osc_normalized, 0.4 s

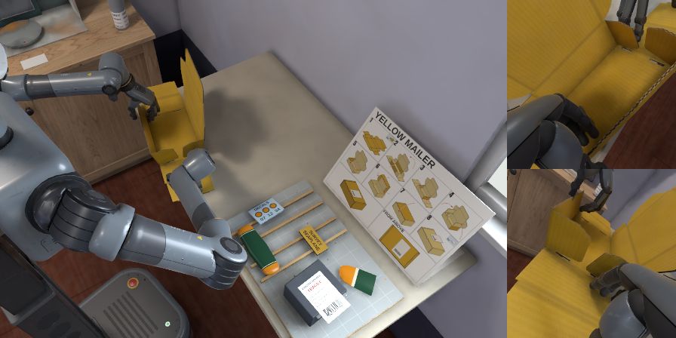R 468 -19 866, 3 1 -100, 56 83 3, 96, tips 17 -12 121, 29 105 124, 6 107 124, -18 107 121. L 473 277 905, -22 15 -96, -81 53 27, 32, tips 17 -23 124, 26 -71 124, 6 -72 124, -15 -71 121. Base. Camera 21 -731 2019, 41 42 -81, 71 -70 0

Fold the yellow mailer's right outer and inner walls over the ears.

[0.000, 0.000, 0.000, 0.000, 0.000, 0.000, -0.81, 0.000, 0.000, 0.000, 0.000, 0.000, 0.000, 0.000, 0.000, 0.000, 0.000, 0.000, 0.000, 0.000, 0.000, 0.000, 0.000, 0.000, 0.000, 0.60, 0.000, -0.024, 0.000, -0.002, 0.026, 0.000, 0.000, 0.026, 0.000, 0.003, 0.032, 0.000, 0.000, 0.000, 0.000]
